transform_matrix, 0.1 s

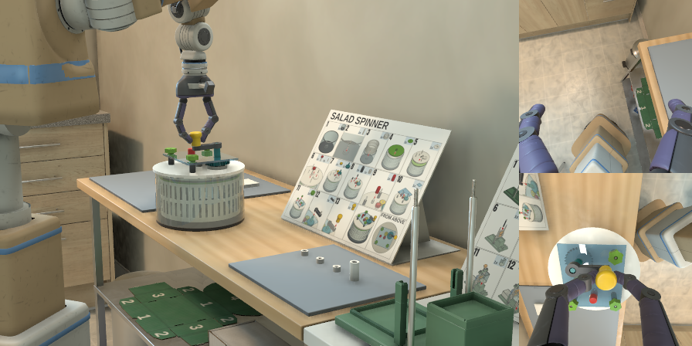R 389 -264 217, 0 1 -100, -77 64 1, 16, tips 0 -16 145, 0 16 146. L 419 272 251, 34 31 -89, 67 -74 0, 126, tips 0 95 133, 0 -94 134. Base. Camera -1196 -1069 500, 91 37 -21, 37 -93 -1
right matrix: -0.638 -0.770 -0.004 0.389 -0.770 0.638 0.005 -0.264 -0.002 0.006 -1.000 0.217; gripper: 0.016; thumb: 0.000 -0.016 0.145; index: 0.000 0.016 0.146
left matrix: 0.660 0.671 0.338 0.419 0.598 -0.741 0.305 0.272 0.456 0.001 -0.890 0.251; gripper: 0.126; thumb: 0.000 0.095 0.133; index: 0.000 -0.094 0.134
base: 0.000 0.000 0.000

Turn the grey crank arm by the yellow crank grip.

right matrix: -0.511 -0.859 0.001 0.384 -0.859 0.511 0.002 -0.271 -0.002 0.000 -1.000 0.217; gripper: 0.001; thumb: 0.000 -0.004 0.140; index: 0.000 -0.006 0.137
left matrix: 0.659 0.671 0.338 0.419 0.598 -0.741 0.305 0.273 0.455 0.001 -0.890 0.251; index: 0.000 -0.095 0.133
